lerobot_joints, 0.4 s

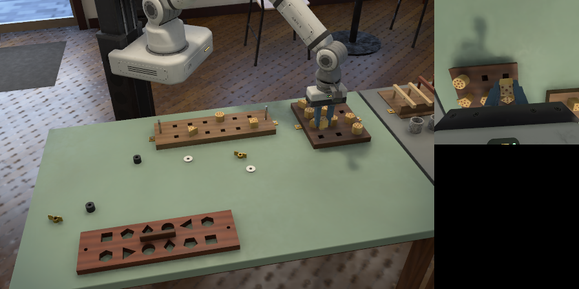R joints 15 56 73 0 51 42, 701 -175 862, 0 0 -100, -84 -55 0, 26. Torso joints 531. Base. Camera 863 -1296 1642, -34 71 -62, 92 40 -4
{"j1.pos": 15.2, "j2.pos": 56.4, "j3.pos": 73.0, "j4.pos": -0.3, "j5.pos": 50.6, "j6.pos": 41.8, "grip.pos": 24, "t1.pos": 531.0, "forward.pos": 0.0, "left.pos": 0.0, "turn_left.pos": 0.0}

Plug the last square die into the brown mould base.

{"j1.pos": 18.9, "j2.pos": 45.2, "j3.pos": 90.6, "j4.pos": -0.3, "j5.pos": 44.3, "j6.pos": 38.2, "grip.pos": 14, "t1.pos": 530.9, "forward.pos": 0.2, "left.pos": 0.0, "turn_left.pos": 0.0}
